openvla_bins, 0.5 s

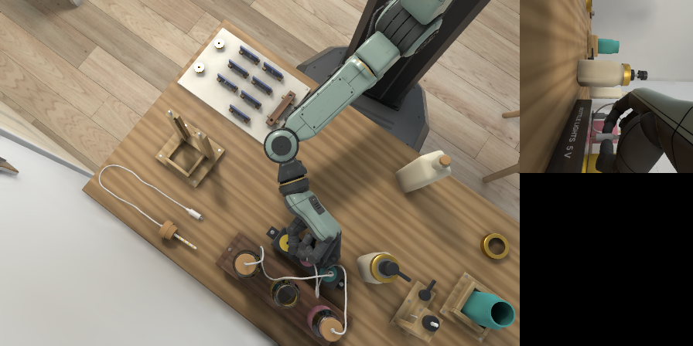R 102 196 947, -24 92 32, 84 36 -41, 0, tips 21 43 128, 28 67 131, 8 54 75, -14 52 67. Camera 1032, 0 -19 -98

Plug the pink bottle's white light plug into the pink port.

128 129 134 127 128 128 0 130 129 127 128 127 128 128 128 128 128 128 128
